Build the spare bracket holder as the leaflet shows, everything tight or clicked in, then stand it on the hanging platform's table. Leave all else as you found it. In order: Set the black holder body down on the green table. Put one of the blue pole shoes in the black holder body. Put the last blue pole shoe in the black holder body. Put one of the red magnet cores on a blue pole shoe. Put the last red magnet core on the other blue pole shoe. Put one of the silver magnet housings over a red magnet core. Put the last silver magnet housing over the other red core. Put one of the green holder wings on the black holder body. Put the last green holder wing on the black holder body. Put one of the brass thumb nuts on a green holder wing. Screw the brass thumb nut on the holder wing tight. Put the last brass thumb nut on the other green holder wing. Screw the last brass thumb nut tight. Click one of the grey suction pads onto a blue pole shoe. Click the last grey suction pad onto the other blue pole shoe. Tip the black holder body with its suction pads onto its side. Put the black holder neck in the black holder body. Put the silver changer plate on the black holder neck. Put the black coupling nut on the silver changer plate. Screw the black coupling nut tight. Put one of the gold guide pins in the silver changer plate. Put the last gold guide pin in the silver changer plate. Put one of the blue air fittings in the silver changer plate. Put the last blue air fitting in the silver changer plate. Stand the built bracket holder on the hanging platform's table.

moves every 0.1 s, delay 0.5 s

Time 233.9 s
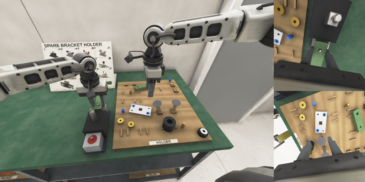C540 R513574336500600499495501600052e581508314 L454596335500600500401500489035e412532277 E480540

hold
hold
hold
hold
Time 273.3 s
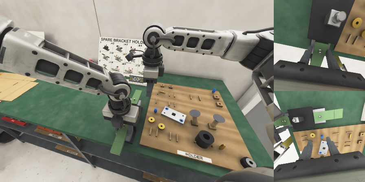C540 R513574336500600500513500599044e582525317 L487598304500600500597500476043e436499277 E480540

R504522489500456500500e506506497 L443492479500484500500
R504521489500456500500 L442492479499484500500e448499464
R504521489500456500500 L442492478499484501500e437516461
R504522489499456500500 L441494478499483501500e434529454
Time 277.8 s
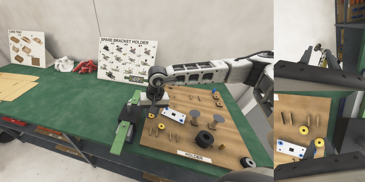C540 R514598327500600500401500488029e585535316 L375573248500600500561500579043e380541180 E480540

R478504520501475500500
R487504512501485500500
R495502505501494500500 L500500499
hold
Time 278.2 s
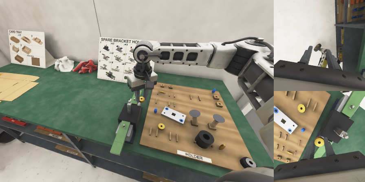C540 R499585340500600499422499438028e571530322 L375573248500600500561500579043e380541179 E480540

hold
hold
R503502497
R506504495
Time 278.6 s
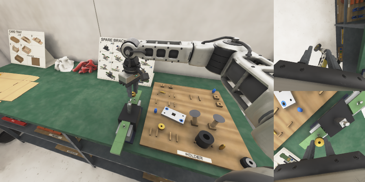C540 R494586345500600500435500424028e563531324 L375573247500600500561500579043e380541179 E480540

R506505495
R503505497
R501504499
hold
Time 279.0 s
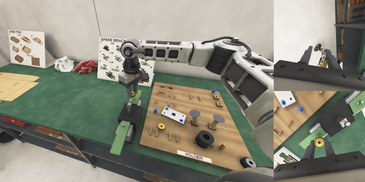C540 R495587344500600500435500424028e564531323 L375573247500600500561500579043e380541179 E480540

hold
hold
R500501500
R501503499
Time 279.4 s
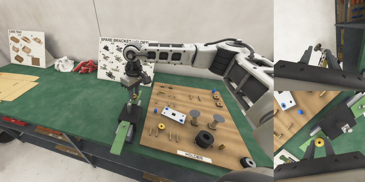C540 R496589343500600500435500424028e566532323 L375573247500600500561500579043e380541179 E480540

R501505499
R500505500
R500505500
R500505500
R500504500
hold
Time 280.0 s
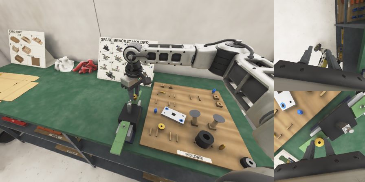C540 R497590343500600500435500424028e566532323 L375573247500600500561500579043e380541179 E480540

hold
hold
hold
hold
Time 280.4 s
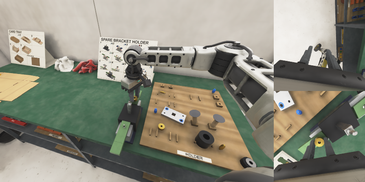C540 R497592343500600500435500424028e566533323 L375573247500600500561500579043e380541179 E480540

R500501500500522500500e501498500
R500501500500544500500
R500501500500551500500
R500501500500552500500
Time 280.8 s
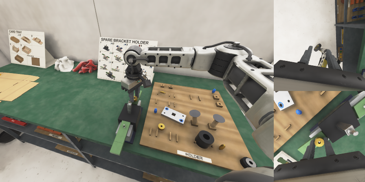C540 R497592343500600500435500424028e566533323 L375573247500600500561500579043e380541179 E480540

R500501500500552500500
R500501500500552500500e500497501
R500501500500552500500
R500501500500552500500
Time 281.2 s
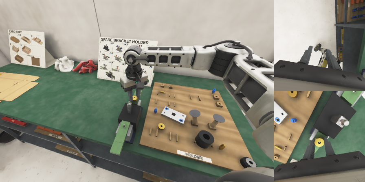C540 R496592343500600500403500476028e566533323 L375573247500600500561500579043e380541179 E480540

R501501500500552500500
R501501500500552500500
R501501500500552500500
R501501500500551500500
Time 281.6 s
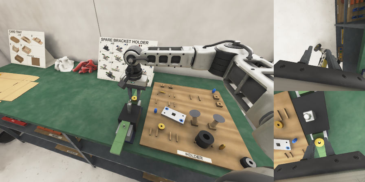C540 R496592343500600500410500544028e566532323 L375573247500600500561500579043e380541179 E480540

R501501500500551500500
R501501500500552500500e500497501
R501501500500552500500
R501501500500552499500
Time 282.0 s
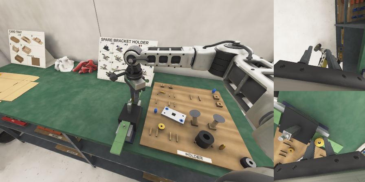C540 R496592343500600500468500595028e566533323 L375573247500600500561500579043e380541179 E480540

R501501499500552499500
R501501499500552500500
R501501499500552500500
R501501499500552500500
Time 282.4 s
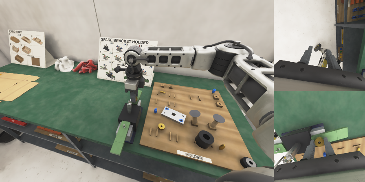C540 R496592343500600500553500585028e566532323 L375573247500600500561500579043e380541179 E480540

R501501499499552500500
R500501499499552500500e498498501
R500501499499552500500
R500501499500551500500
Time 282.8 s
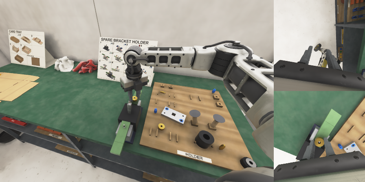C540 R497592343500600500598500521028e566533323 L375573247500600500561500579043e380541179 E480540

R500501499500551500500
R500501499499552500500
R500501499499552500500
R500501499500548500500
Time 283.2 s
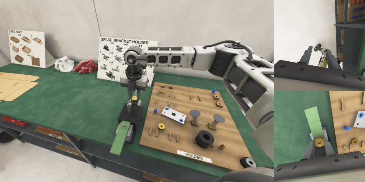C540 R496592343500600500584500445028e566532323 L375573247500600500561500579043e380541179 E480540

R500501499500530500500
hold
hold
R500501500500500500500
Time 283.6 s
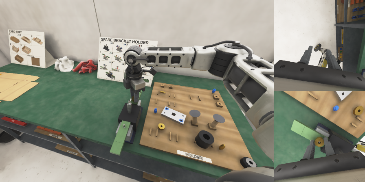C540 R497592343500600500530500405028e566533323 L375573247500600500561500579043e380541179 E480540

hold
hold
hold
hold
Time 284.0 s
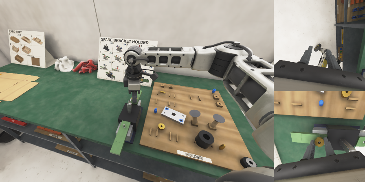C540 R497592343500600500503500400028e566533323 L375573247500600500561500579043e380541179 E480540

hold
R500500500500500500500
hold
hold
hold
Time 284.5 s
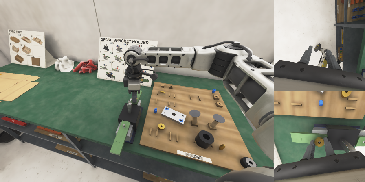C540 R497592343500600500503500400028e566533323 L375573247500600500561500579043e380541179 E480540

hold
hold
hold
hold
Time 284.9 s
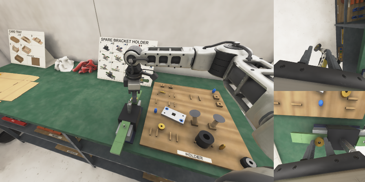C540 R497592343500600500503500400028e566533323 L375573247500600500561500579043e380541179 E480540

R500500500500500500514
R500500500500500500511
hold
hold
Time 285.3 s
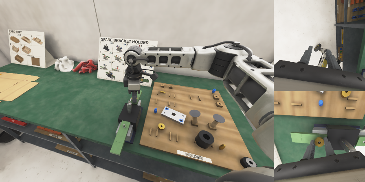C540 R497592343500600500503500400028e566533323 L375573247500600500561500579043e380541179 E480540

R500500500500496500500
R500500500500477500500
R500501500500456500500
R500500500500447500500
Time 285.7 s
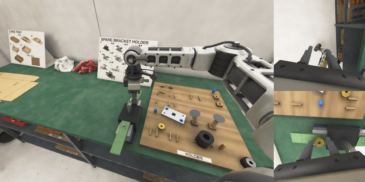C540 R497592343500600500503500400039e566533323 L375573247500600500561500579043e380541179 E480540

R500500500500446500500
R500500500500447500500
R500500500500447500500
R500500500500446500500
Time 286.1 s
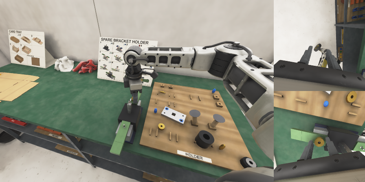C540 R497593343500600500546500411039e566533323 L375573247500600500561500579043e380541179 E480540

R500500500500446500500
R500500500500446500500e501496500
R500500500500446500500
R500500500500446500500
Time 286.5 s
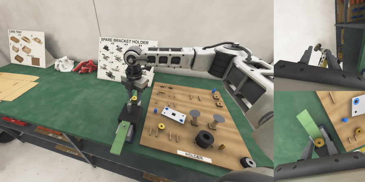C540 R497592343500600500593500463039e566534323 L375573247500600500561500579043e380541179 E480540

R500500500500446500500
R500500500500446500500
R500500500500446500500
R500500500500446500500
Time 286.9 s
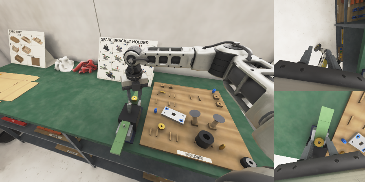C540 R497592343500600500585500552039e566533323 L375573247500600500561500579043e380541179 E480540

R500500500500447500500
R500500500500447500500
R500500500500446500500
R500500500500446500500e501497500
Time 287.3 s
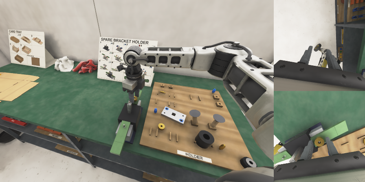C540 R497592343500600500519500598039e566533323 L375573247500600500561500579043e380541179 E480540

R500500500500446500500
R500499500500446500500
R500500500500446500500
R500500500500446500500
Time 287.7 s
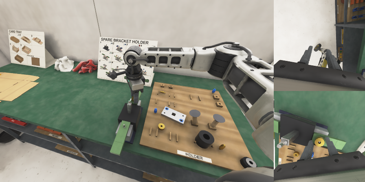C540 R497592343500600501441500581039e566534323 L375573247500600500561500579043e380541179 E480540

R500500500500446500500
R500500500500447500500
R500500500500447500500
R500500500500446499500e500497500
